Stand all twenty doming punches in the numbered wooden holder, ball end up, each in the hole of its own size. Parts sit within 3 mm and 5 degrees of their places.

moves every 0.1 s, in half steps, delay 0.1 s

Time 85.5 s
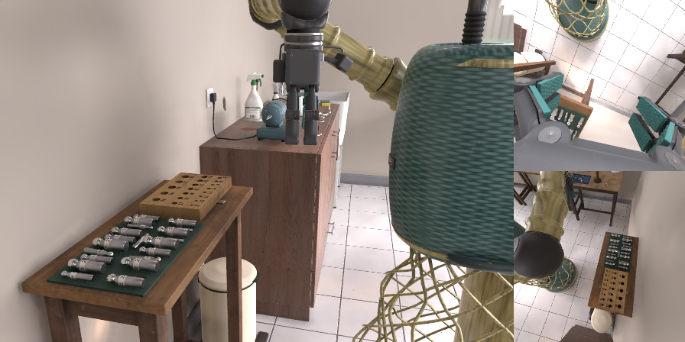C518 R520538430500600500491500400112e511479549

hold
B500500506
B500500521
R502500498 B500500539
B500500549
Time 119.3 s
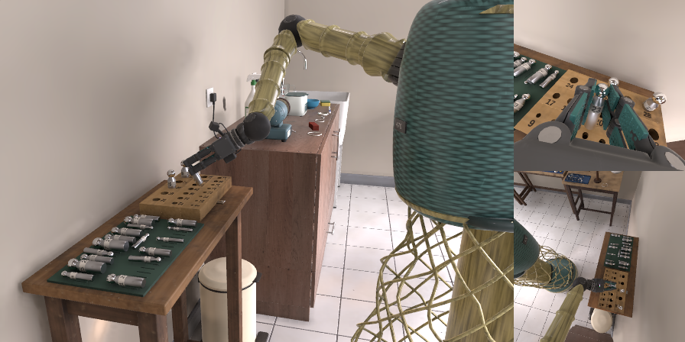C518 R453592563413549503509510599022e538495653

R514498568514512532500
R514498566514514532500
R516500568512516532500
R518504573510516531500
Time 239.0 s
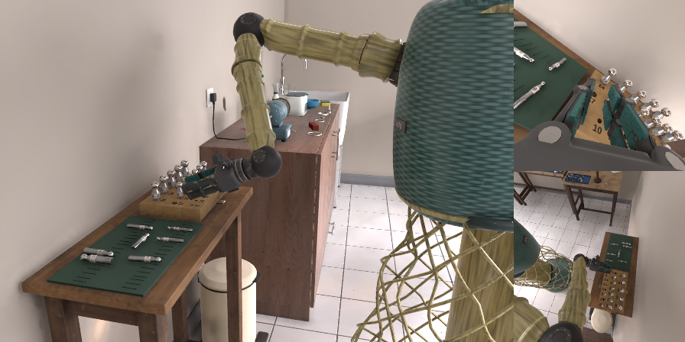C518 R456599529412542523509466594025e498494603

R492496449530472449500
R490496448530468451500
R490496450527466455500
R490496450527462457500
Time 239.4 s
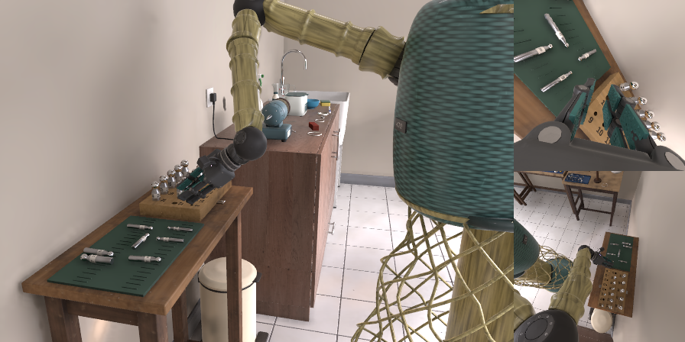C518 R454599518427566519474448581025e498477594

R489496452527460457500
R489496454525458461500
R489496452522454462500
R489496454522450464500
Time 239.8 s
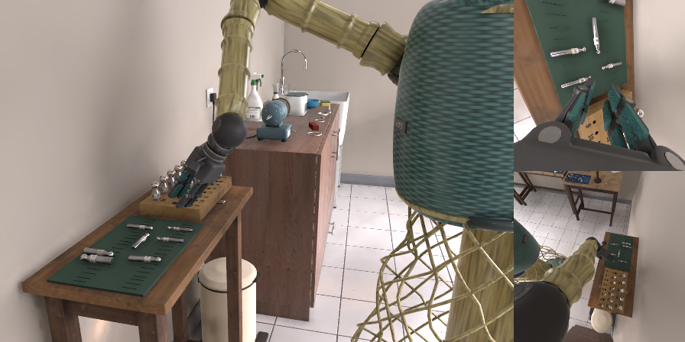C518 R452598508445582514436448556025e500464582

R489496454520448468500e503476458
R489498454518448470500e498490468
R489498456517446472500e495502473
R489498454517442474500e490512481
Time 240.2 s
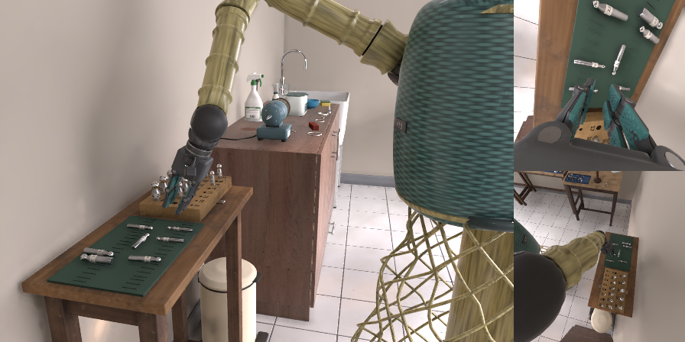C518 R450598498462592509410461519025e500459572

R491500455515442476500e487522488
R489502458513442477500
R489504458510440479500
R489504458508440481500
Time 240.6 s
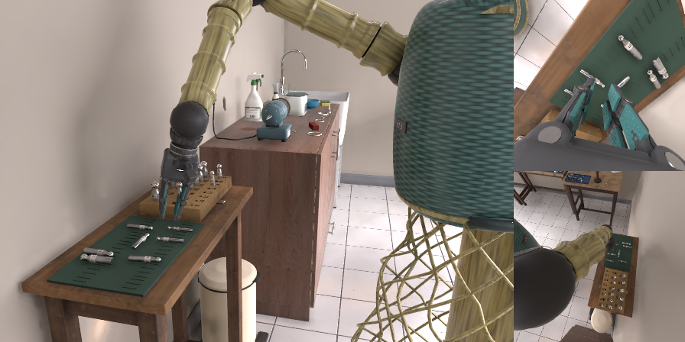C518 R447598488476597506406478474025e498463568

R490504461508440483500
R490504461508438485500
R492506461506438487500
R492508461506438487500
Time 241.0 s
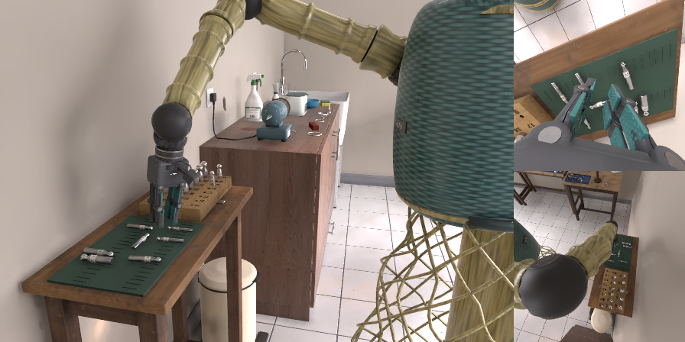C518 R446599480486599503426492433025e494472568

R490510461503436488500
R490514461503436490500
R490522461503440492500
R492532465501452494500
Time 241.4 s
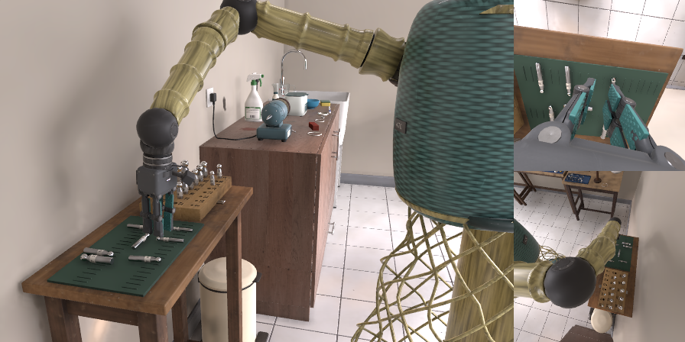C518 R444602471494600502464500407025e490482565

R495540473500466496500
R498526486
R499508494500494500500
R500498498
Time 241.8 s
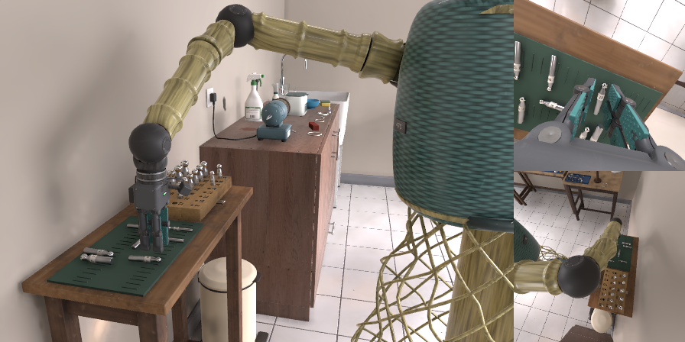C518 R442608467497600501484501401025e487491561

hold
hold
hold
hold
R500500500
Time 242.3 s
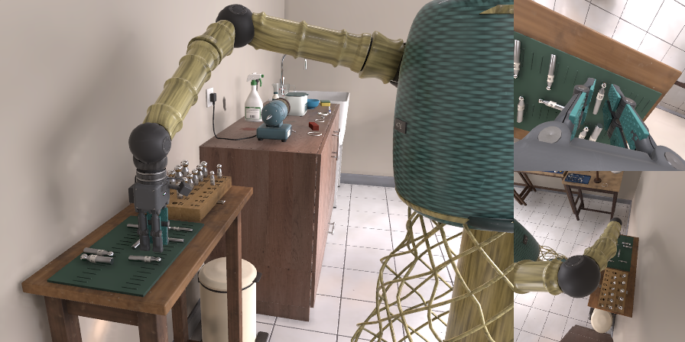C518 R442608466497600501485501401025e487491561

R500500502
hold
hold
hold
R499516494498500500495
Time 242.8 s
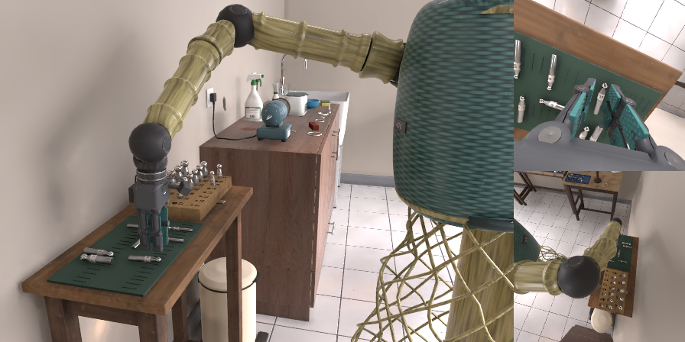C518 R442608467497600501485501401025e487491561

R497532490498498502500
R497538492
R498530496
R500520498500500500500
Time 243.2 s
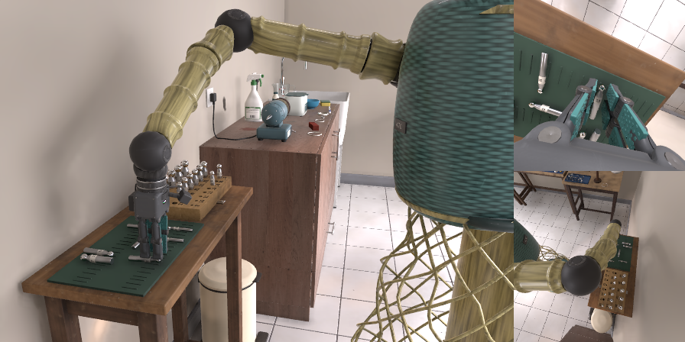C518 R442613465496600500486500401020e486494559

R500514498e499504492
hold
hold
hold
